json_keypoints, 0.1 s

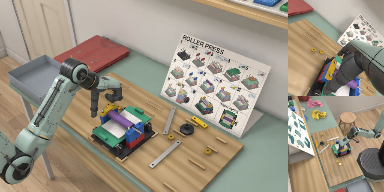R 552 157 144, 0 -1 -100, 97 24 0, 82, tips 19 -13 147, 19 124 149, 8 53 89, -13 48 79. Base. Camera 174 -765 965, 40 67 -62, 84 -54 -4
{"arm": {"points": [552.3, 158.3, 264.4, 502.8, 144.7, 144.5, 602.0, 168.7, 144.3], "thumb": [19.1, -12.9, 147.5], "index": [19.4, 123.8, 148.8], "middle": [8.0, 52.8, 89.4], "ring": [-13.3, 48.3, 79.3]}, "base": [0.0, 0.0, 0.000]}

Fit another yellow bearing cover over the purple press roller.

{"arm": {"points": [556.4, 154.9, 285.3, 512.5, 144.3, 165.2, 601.2, 164.2, 165.4], "thumb": [19.1, -3.9, 148.5], "index": [19.4, 119.8, 149.8], "middle": [8.0, 52.7, 89.2], "ring": [-13.3, 48.2, 79.2]}}
